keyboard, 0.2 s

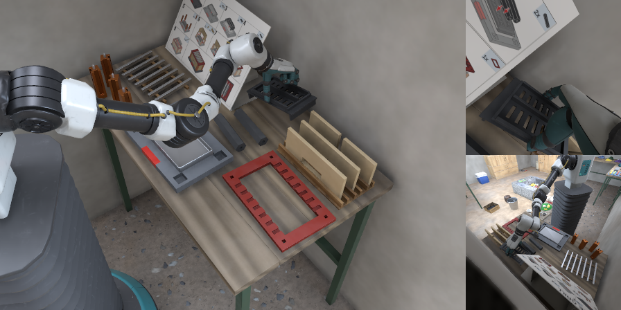R 145 949 1082, 18 97 -14, 76 -4 65, 94, tips 15 -6 124, 24 103 125, 6 102 126, -10 42 56, -22 42 51. Base. Camera 1071, 0 76 65, 100 0 0

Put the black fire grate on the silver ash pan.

> a5 r45 s7 k4 e1 l6 x15
